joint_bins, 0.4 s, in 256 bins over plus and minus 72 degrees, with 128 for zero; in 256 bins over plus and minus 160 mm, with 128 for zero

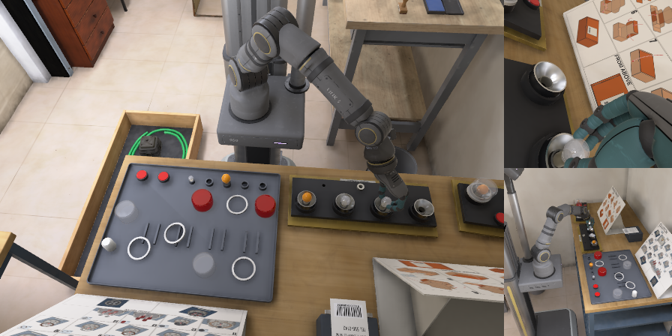R joints -30 27 20 90 -24 29 21, 435 393 962, 0 0 -100, 75 66 0, 17, tips 13 24 105, 20 54 106, 5 53 105. Torso joints 513. Base. Camera 871 110 1735, -55 -8 -83, -10 99 -3

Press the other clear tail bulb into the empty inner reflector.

128 128 128 129 128 127 128 8 128 128 128 128 128 128 128 128 128 128 128 128 128
